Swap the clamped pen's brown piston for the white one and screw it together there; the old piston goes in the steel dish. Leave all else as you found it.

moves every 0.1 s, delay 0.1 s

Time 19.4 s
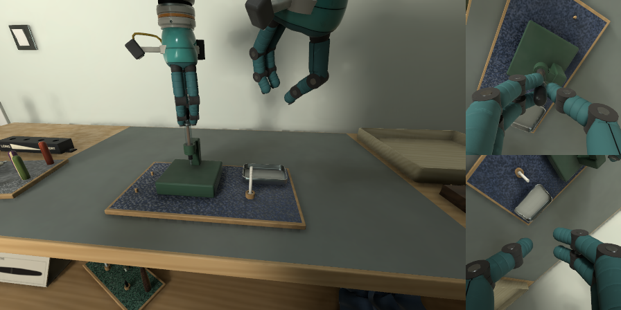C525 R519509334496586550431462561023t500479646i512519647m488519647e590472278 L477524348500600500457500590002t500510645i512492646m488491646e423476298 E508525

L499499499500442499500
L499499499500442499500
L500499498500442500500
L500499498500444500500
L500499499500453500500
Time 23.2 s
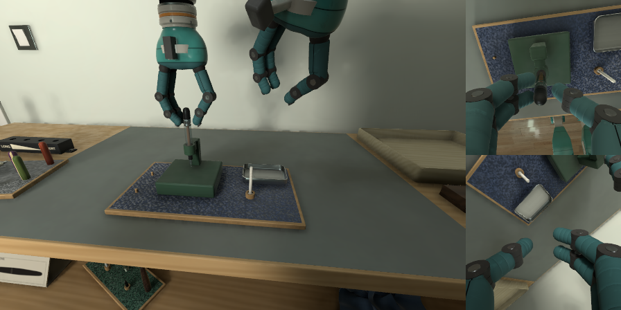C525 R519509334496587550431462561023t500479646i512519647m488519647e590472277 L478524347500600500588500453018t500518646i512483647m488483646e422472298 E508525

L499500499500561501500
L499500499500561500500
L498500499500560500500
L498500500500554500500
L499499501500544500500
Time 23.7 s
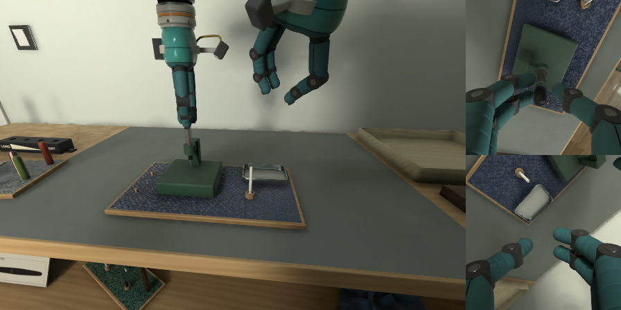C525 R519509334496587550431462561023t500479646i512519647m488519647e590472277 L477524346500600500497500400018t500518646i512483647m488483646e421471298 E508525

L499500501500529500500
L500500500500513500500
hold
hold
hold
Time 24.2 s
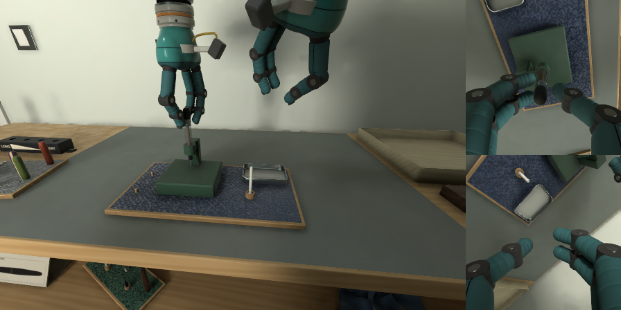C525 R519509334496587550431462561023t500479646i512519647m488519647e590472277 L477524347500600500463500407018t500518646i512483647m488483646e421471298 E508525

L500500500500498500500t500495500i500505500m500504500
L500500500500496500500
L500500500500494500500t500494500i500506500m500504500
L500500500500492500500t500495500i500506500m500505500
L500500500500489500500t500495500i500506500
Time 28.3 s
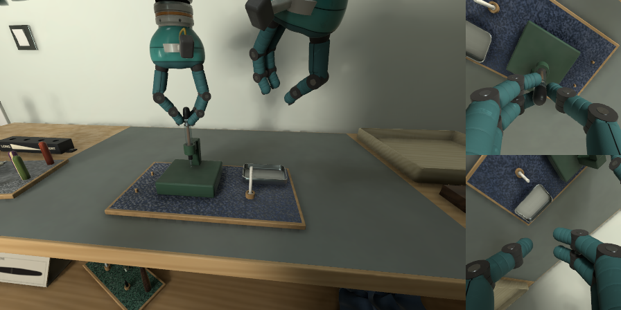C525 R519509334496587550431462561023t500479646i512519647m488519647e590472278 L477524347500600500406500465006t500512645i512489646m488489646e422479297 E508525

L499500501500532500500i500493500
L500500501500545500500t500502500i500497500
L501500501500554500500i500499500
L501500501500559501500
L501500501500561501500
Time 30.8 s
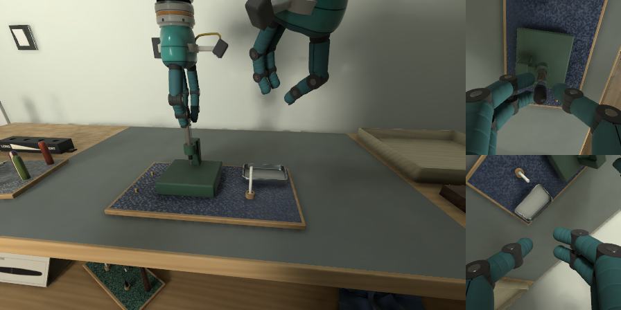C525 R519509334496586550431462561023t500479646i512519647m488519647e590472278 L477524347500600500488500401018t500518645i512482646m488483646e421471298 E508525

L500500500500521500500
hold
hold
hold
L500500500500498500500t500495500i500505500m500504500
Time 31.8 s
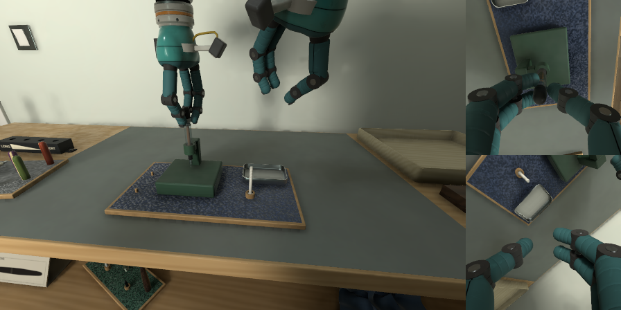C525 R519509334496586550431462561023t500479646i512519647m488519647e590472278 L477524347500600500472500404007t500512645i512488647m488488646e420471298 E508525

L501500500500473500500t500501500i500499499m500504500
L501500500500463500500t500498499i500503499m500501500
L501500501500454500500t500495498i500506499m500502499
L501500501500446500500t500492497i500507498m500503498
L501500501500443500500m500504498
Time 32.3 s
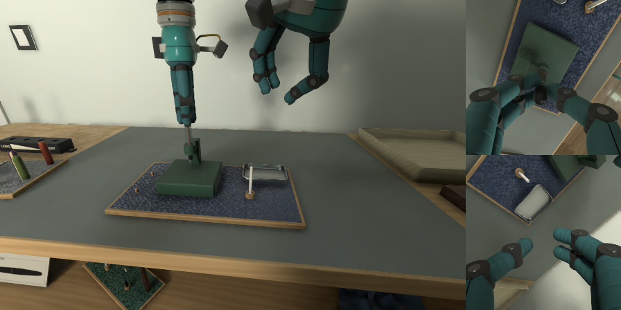C525 R519509334496587550431462561023t500479646i512519647m488519647e590472278 L478524347500600500546500411004t500511646i512490646m488490646e421471298 E508525

L501500501500442500500t500492496i500505498m500505498e502505500
L500500502500442500500t500492496i500506498
L500500502500442500500
L500500502500442500500i500506498
L500500502500441500500t500492497
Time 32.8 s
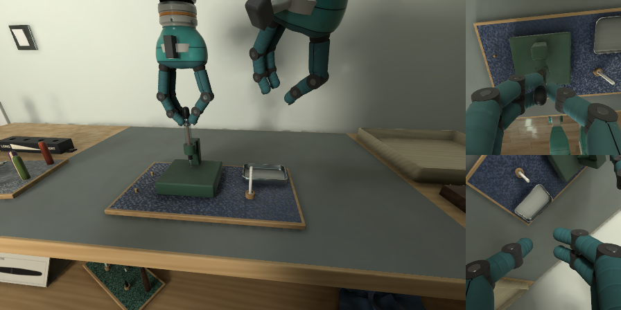C525 R519509334496586550431462561023t500479646i512519647m488519647e590472278 L478524347500600500599500487002t500510645i512491646m488490646e422473298 E508525

L499500502500441500500
L499500502500442500500
L499500501500442499500
L498500501500442500500
L498500501500442500500
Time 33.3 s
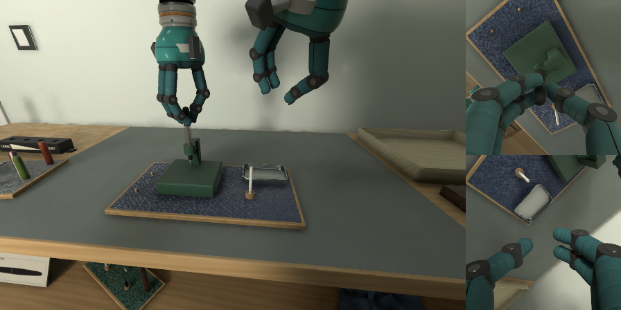C525 R519509334496586550431462561023t500479646i512519647m488519647e590472278 L478524348500600500558500581002t500510645i512491646m488490646e423474298 E508525

L498500501500442500500e500506499
L498500500500442500500
L499500500500442500500
L499499499500442500500
L499499499500442500500
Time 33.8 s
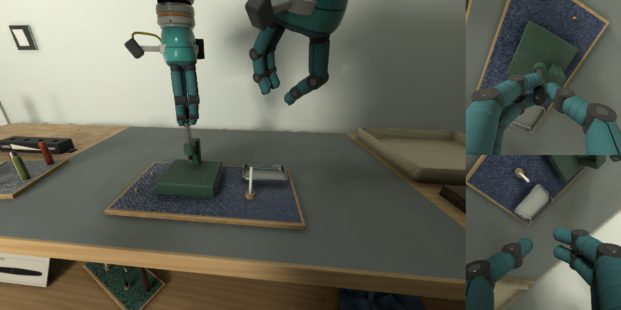C525 R519509334496586550431462561023t500479646i512519647m488519647e590472277 L477524348500600500456500590002t500510645i512491646m488490646e423476298 E508525

L499499499500442499500
L500498499500442499500
L500498499500442500500
L500498499500444500500
L500499499500452500500
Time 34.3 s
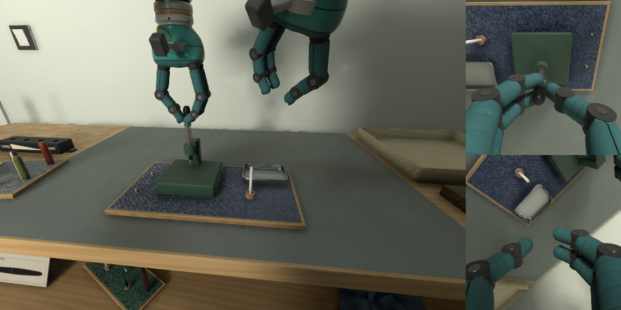C525 R519509334496586550431462561023t500479646i512519647m488519647e590472277 L476523348500600500400500505002t500509645i512491646m488490646e422478298 E508525

L500500499500464500500
L500499499500480500500
Lt500494497
Lt500495498i500504499m500504499
hold
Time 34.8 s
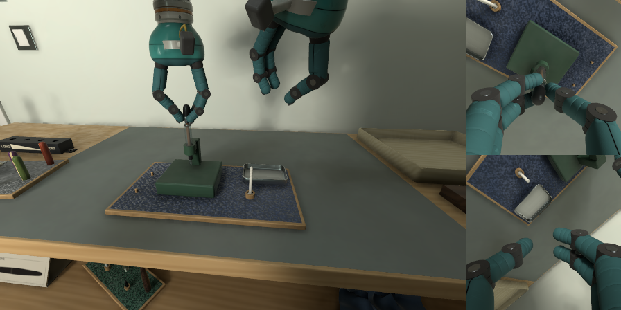C525 R519509334496586550431462561023t500479646i512519647m488519647e590472277 L476523347500600500408500462002t500510645i512491646m488490646e422478297 E508525

hold
L500496500i500505498
L500490500
L500482500
R499500500 L498476500500502499500
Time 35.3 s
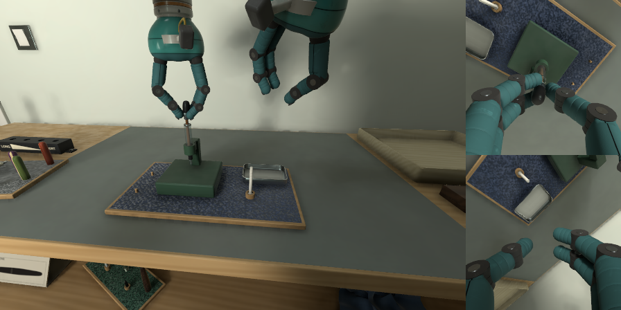C525 R519509334496587550431462561023t500479646i512519647m488519647e590472277 L476519347500600500407500462002t500510645i512491647m488490647e422476298 E508525

R493501502500499500500 L490479502501507496500
R483501506500498500500 L480486505503512493500e477500494
R469502511500497500500 L474494506504514491500e471506491
R458503515500496500500 L474499506505516491500
R451504517500495500500 L474501506505516491500
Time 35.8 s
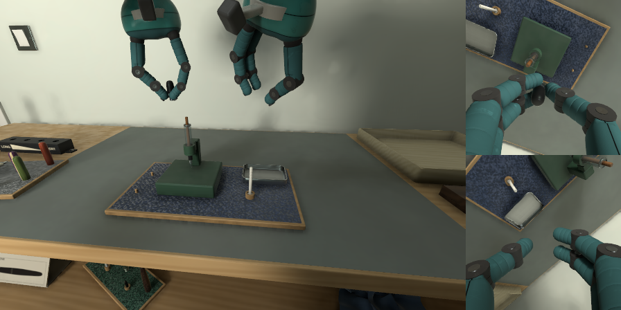C525 R510510337495587550429462559023t500479646i512519647m488519647e583472280 L468512349511599504403512479001t500509645i512491646m488490647e414476296 E508525

R449505517500495500500 L474502507506516492500
R449504517500495500500 L474501507507516492500
R452505516500495500500 L474501506507515492500
R462511513501496501500 L474501506508515492500
R473517510501497501500 L475502506508515492500
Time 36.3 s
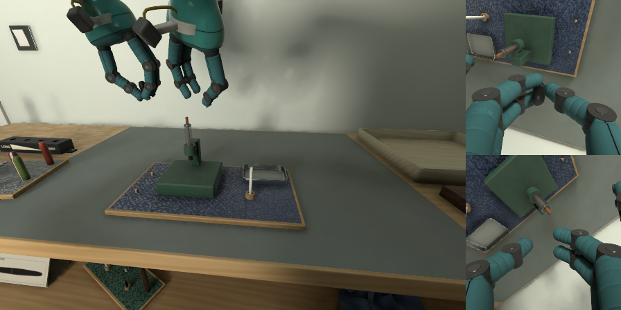C525 R482514346490587549423462552023t500479646i512519647m488519647e553473284 L453513353530595511405528514001t500509645i512491646m488490647e397479287 E508525

R486517506 L476501506508515493500
R495512502 L478501506508513494500
R500506500 L483501504507510495500
L489501502505506497500
L495500502502503498500
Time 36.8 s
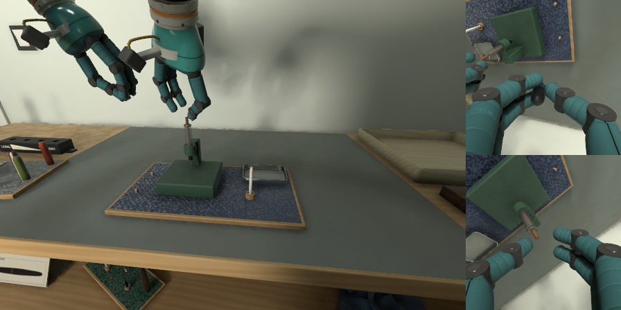C525 R478519348489586549423462551023t500479646i512519647m488519647e550475284 L443514356542589515414534537001t500509645i512491646m488490647e389482281 E508525

L499500501
L500500500500500500500
hold
hold
R502504501t500505500i500496500m500496500
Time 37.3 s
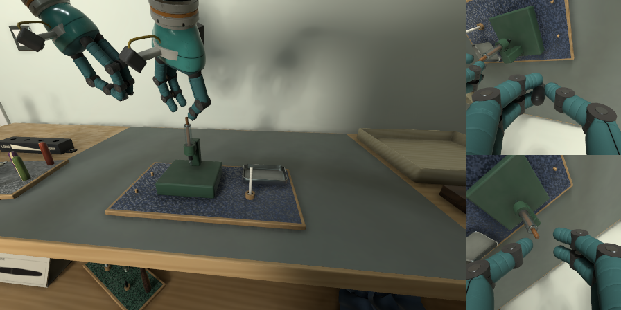C525 R478519348489586549423462551023t500479646i512519647m488519647e550475284 L443514356543589515414535538001t500509645i512491646m488490647e389482281 E508525

R503508503500499500500i500495500m500495500
R503509502t500506500i500495500m500495500 L501500500
R501506501t500506500i500495500m500495500
R500504500t500505500i500495500m500495500
Rt500505500i500495500m500495500
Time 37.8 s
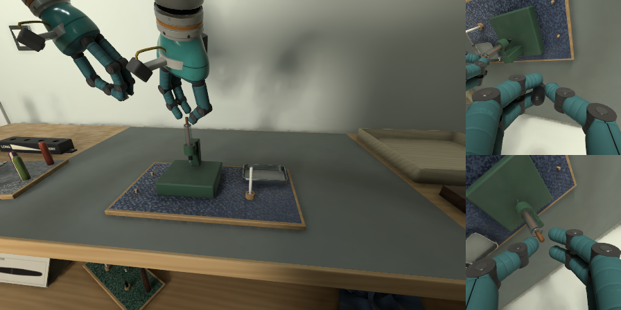C525 R479523349489586549422462550008t500488646i512512647m488512647e550477283 L443514356543589515414535538001t500509645i512491646m488490647e389482281 E508525

Rt500505500i500495500m500495500
Rt500505500i500495500m500495500
Rt500500499i500495500m500495500
Rt500506497i500497498m500497498
Rt500512494i500493496m500494496
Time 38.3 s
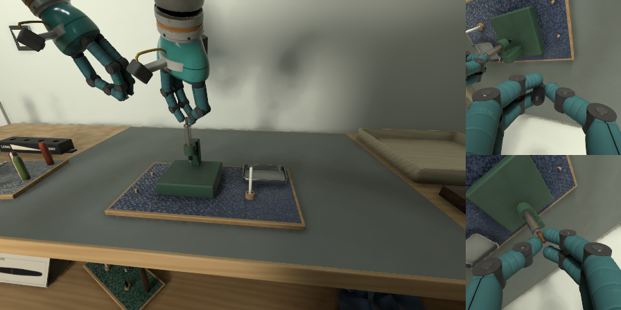C525 R479523349489586549422462550000t500490646i512507647m488506647e551477284 L443514356543589515414535538001t500509645i512491646m488490647e389482281 E508525

hold
Rt500513494i500494497m500496498
Rt500514493i500493496m500496498
Rt500515492i500491496m500495498
Rt500516491i500490495m500494497
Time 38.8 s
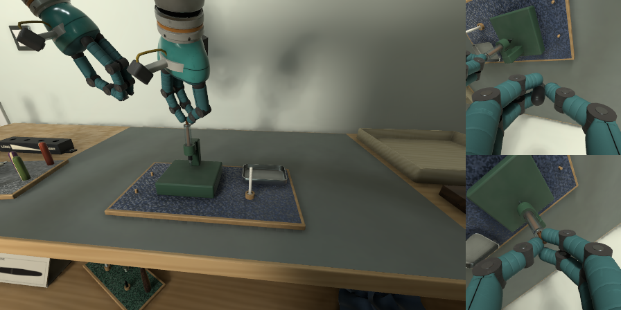C525 R479523348489587549422462550000t500492645i512506645m488501643e551478284 L443514356543589515414535538001t500509645i512491646m488490647e389482281 E508525

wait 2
R500500500500500500500m500496498
hold
Rt500515492i500491496
hold
R500500500
hold
Rt500514493
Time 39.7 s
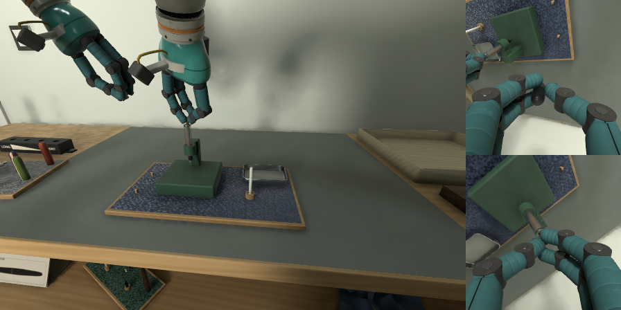C525 R480523348489587549422462550000t500494644i512505645m488501643e551478284 L443514356543589515414535538001t500509645i512491646m488490647e389482281 E508525

hold
Rt500510495i500493497m500497499
Rt500503499i500498499m500499500
Rt500498500i500501500m500501500
Rt500497500i500503500m500503500
Rt500496500i500504500m500504500
Rt500496500i500505500m500505500
Rt500494500i500508501m500509502
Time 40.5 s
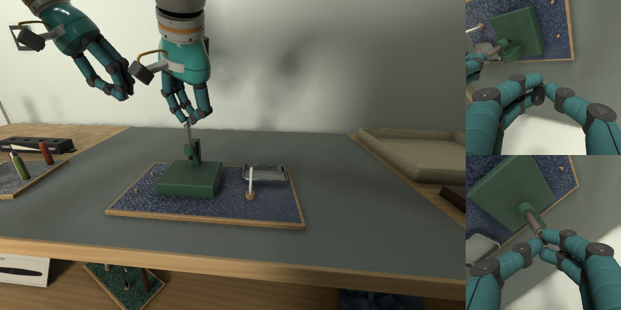C525 R480523348489587549422462550000t500490645i512507645m488503643e551478284 L443514356543589515414535538001t500509645i512491646m488490647e389482281 E508525

Ri500507501m500509502
Rm500508502
Rt500498501i500502501m500505502
hold
hold
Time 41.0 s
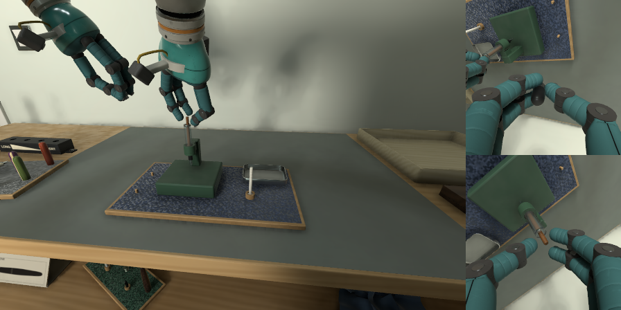C525 R480523348489587549422462550015t500484646i512515647m488515647e551478283 L443514356543589515414535538001t500509645i512491646m488490647e389482281 E508525

hold
Rt500501500i500499500m500499500
R498498502t500505500i500495500m500495500
R497497504t500505500
Rt500505500i500495500m500495500
R499499501t500505500i500495500m500495500
Rt500500499i500495500m500495500
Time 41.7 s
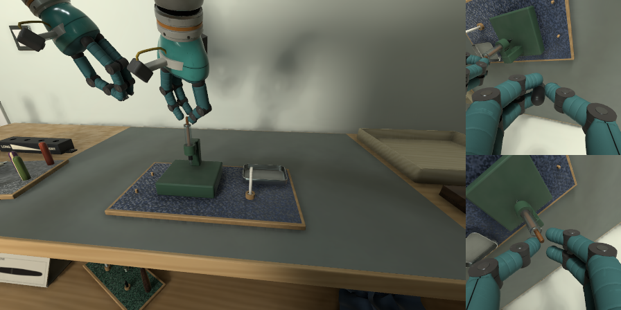C525 R479522349489587549422462550005t500488646i512510647m488510647e550477283 L443514356543589515414535538001t500509645i512491646m488490647e389482281 E508525

Rt500499500i500495500m500495500
Rt500504498i500498499m500498499
R500501500t500510496i500495497m500496497
hold
Rt500507498
Ri500494497
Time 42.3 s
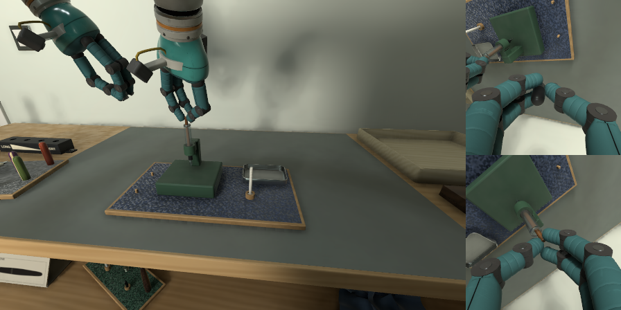C525 R479523349489587549422462550000t500492644i512507646m488503644e549477283 L443514356543589515414535538001t500509645i512491646m488490647e389482281 E508525

hold
Rt500506497i500493497m500498499
Rt500507497
hold
Rt500507497i500492497m500497499
hold
Rt500508496
Ri500491496m500497499
Rt500509496
hold
Ri500490496m500497499
Rt500510496
Rm500496498
R500499500500502500500t500511495i500489495
R500498500500505500500m500495498
R499496500500509500500i500488495
R499494500500513500500t500512494m500494498
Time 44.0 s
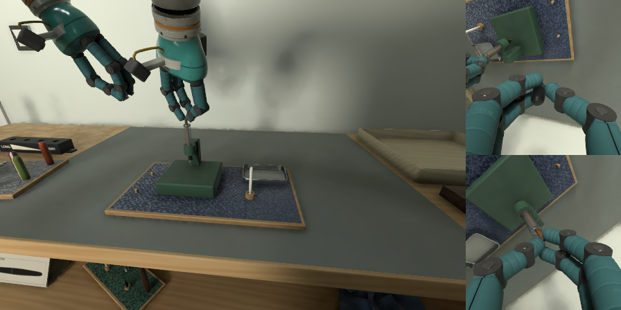C525 R479522349492587549425462554000t500493645i512507646m488502644e549477283 L443514356543589515414535538001t500509645i512491646m488490647e389482281 E508525

R499487500500510500500t500514493i500487494m500493497
R500483499500505500500t500507496i500497498m500496498
R501478500t500506498i500499500m500497499
R501476500t500507497i500498500m500495498
R501474500t500509495i500496498m500493497
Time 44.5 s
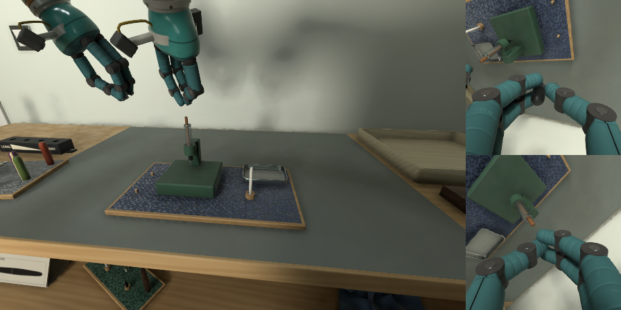C525 R479513349497587550432462563000t500496644i512501644m488503645e545473283 L443514356543589515414535538001t500509645i512491646m488490647e389482281 E508525

R503475500500501502500t500511494i500494497m500491496
R514486502498506510500t500512494i500493497
R526501503496511518500t500513493i500492496m500490495
R534513504495515523500t500508496i500496498m500494497e551526500
R536518504494516526500t500501500i500502501m500499500e552531495
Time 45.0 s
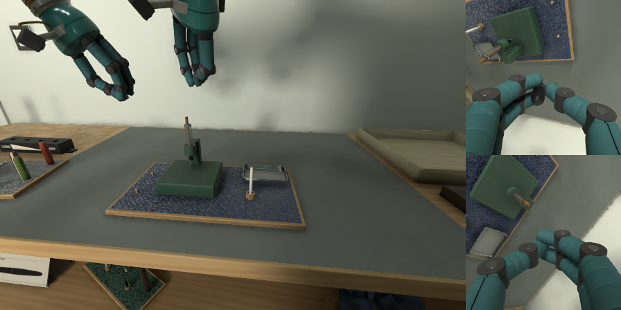C524 R485507350487587548447453571000t500498644i512501644m488502645e553471285 L442514356543589515414535538001t500509645i512491646m488490647e388482281 E508525

R536520503492516526500t500498500i500503501m500501501
R535519503491515525500i500503501
R536521503490515525500
R536521504489515525500
R536522504488515524500
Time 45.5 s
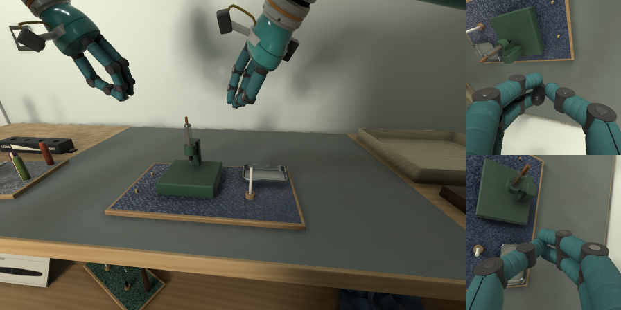C525 R505518352459581542495452588000t500495644i512503645m488504646e578490278 L443514356543589515414535538001t500509645i512491646m488490647e389482281 E508525

R536523504487514524500
R534527504486512523500
R530531503487511520500i500502501
R523535502490508515500
R516536502493505511500
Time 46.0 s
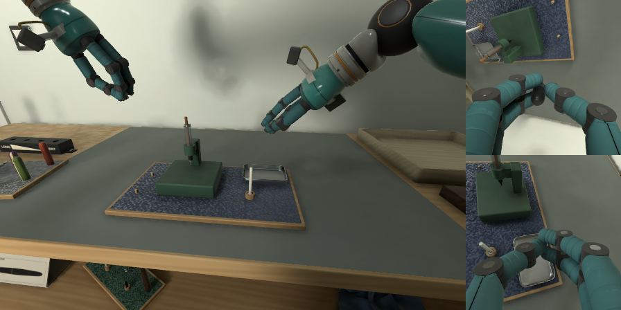C525 R522532353438569536531480593000t500495644i512503645m488504646e590506267 L443514356543589515414535538001t500509645i512491646m488490647e389482281 E508525

R508534501495503506500
R504531500498502503500
R501524500
R501516500
R499506500
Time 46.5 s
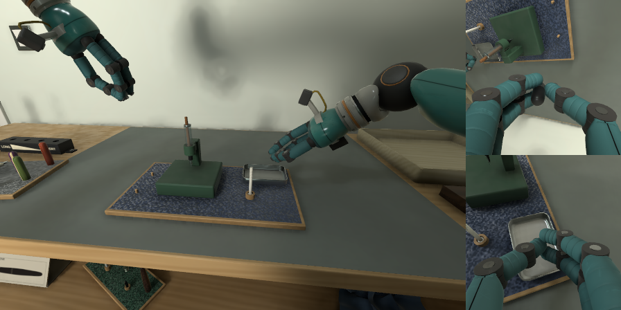C525 R525548353433566535536488592000t500495644i512504646m488504646e588515262 L443514356543589515414535538001t500509645i512491646m488490647e389482281 E508525

R500503500m500499500
R500501500
hold
R500499500
R499494500501499498500t500497500i500503500m500503500
R499487500503497495500t500490501i500510501m500510501
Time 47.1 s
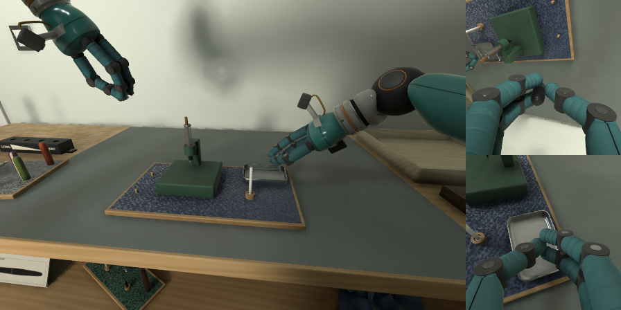C525 R525549353433566535536488592000t500495644i512504646m488503646e588515262 L443514356543589515414535538001t500509645i512491646m488490647e389482281 E508525

R498475500507494491500t500485501i500515501m500515501e509484507
R496464500511492487500t500487501m500514501
R492459499513489484500
R487458499513487482500t500497500m500504500
R480463498513487480500
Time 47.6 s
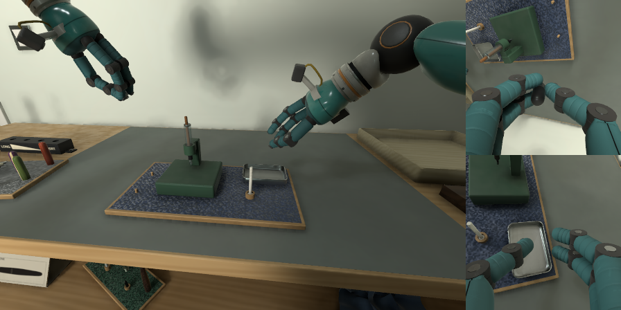C525 R523532353443573538517466592023t500479645i512519647m488519647e591503268 L443514356543589515414535538001t500509645i512491646m488490647e389482281 E508525

R474470497513486479500t500501500
R468477497512485479500
R464482497511485479500
R461486496510485479500
R460488495509484479500
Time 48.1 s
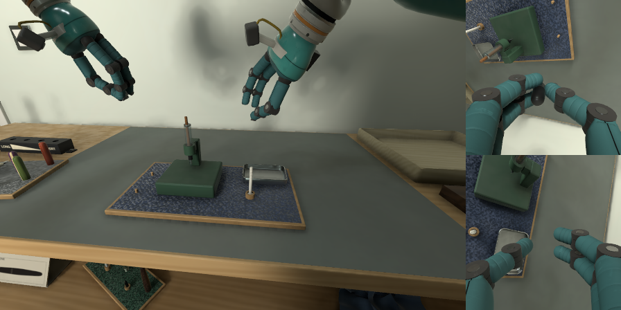C525 R509519352461582542480448583023t500480645i512520647m488519647e583492276 L443514356543589515414535538001t500509645i512491646m488490647e389482281 E508525

R459488495509484479500
R459489496508484479500
R460491496507484479500
R462495495506485480500
R470505496504488485500
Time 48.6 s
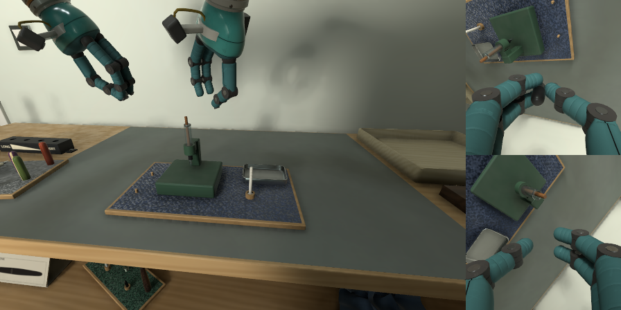C525 R488513350481586547438452562023t500480645i512520647m488519647e561478284 L443514356543589515414535538001t500509645i512491646m488490647e389482281 E508525

R481515498502492490500
R491516499501496495500
R497511500
R500506500
hold
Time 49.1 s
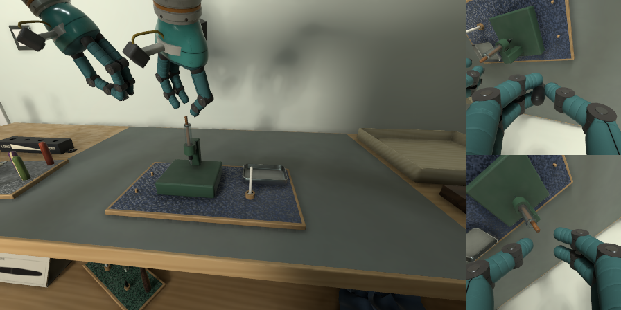C525 R479518349490587549423462551023t500480645i512520647m488519647e549477284 L443514356543589515414535538001t500509645i512491646m488490647e389482281 E508525

hold
hold
R499503500t500501500i500498500m500499500
R498507499t500507498i500494498m500494498
R498508499t500502499i500498499m500498499
R499506500t500508497i500494498m500493498
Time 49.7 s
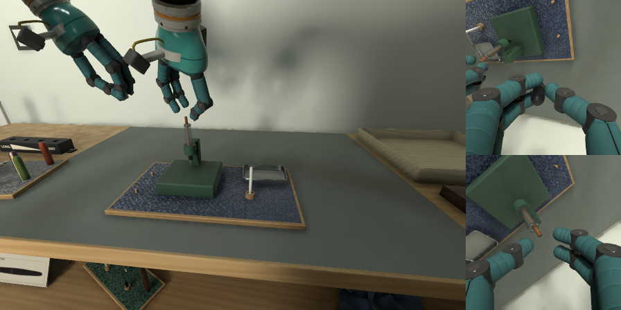C525 R479521349490587549423462551017t500483644i512516646m488517646e549478283 L443514356543589515414535538001t500509645i512491646m488490647e389482281 E508525

R500503500t500501500i500499500m500499500
R500502500t500507498i500495499m500495499
R500501500t500495502i500503501m500503501
Rt500496502i500503501
hold
